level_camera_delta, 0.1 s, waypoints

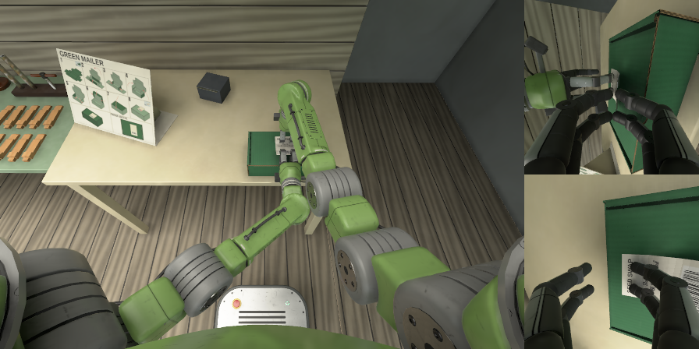R 92 689 612, 1 94 34, 0 34 -94, 54, tips 19 -36 146, 18 35 147, -18 34 146, -18 -36 146. L 89 677 485, 0 31 95, 0 95 -31, 2, tips 18 12 144, 18 -6 142, -18 -6 143, -18 9 143. Base. Head 0 59. Camera 1591, 0 86 51, 100 0 0

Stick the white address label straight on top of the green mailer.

R500508499500500500504t500500500i500504501m500507501r500500500 L481499488500500500498t500499500i500499501m500498500r500499500 B500500500 E501500
